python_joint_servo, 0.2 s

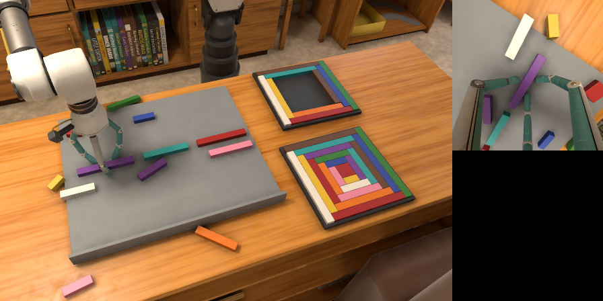R joints 119 77 -120 87 -85 82 8, 515 -491 22, 0 0 -100, -100 0 0, 40, tips 0 -27 200, 23 13 200, -23 13 200. Torso joints 253. Base. Camera 1135 -414 776, -58 24 -78, 33 94 4
arm.servo_j([2.072, 1.342, -2.091, 1.515, -1.482, 1.424, 0.148])
arm.gripper.move(0.040)
arm.move_thumb(0.000, -0.027, 0.200)
arm.move_index(0.023, 0.013, 0.200)
arm.move_middle(-0.023, 0.013, 0.200)
torso.move(0.253)
base.move(0.000, 0.000, 0.000)

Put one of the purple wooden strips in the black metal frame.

arm.servo_j([2.072, 1.343, -2.091, 1.516, -1.483, 1.423, 0.148])
arm.gripper.move(0.038)
arm.move_thumb(0.000, -0.025, 0.200)
arm.move_index(0.021, 0.012, 0.200)
arm.move_middle(-0.021, 0.012, 0.200)
